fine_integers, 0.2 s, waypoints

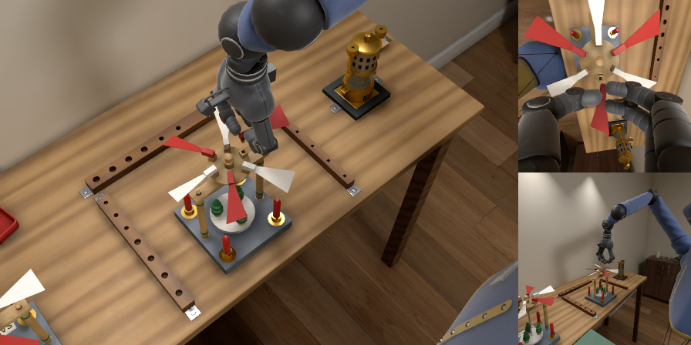R 623 30 1119, 9 -7 -99, 95 -30 11, 4, tips 0 -16 159, 15 10 160, -15 11 160. Base. Camera 192 506 1972, 35 -42 -84, -76 -64 0
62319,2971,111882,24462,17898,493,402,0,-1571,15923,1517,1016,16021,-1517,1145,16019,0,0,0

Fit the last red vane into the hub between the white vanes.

62403,3016,110142,23649,19023,686,0,0,-1201,15729,1517,670,15829,-1517,804,15836,-2,-3,1
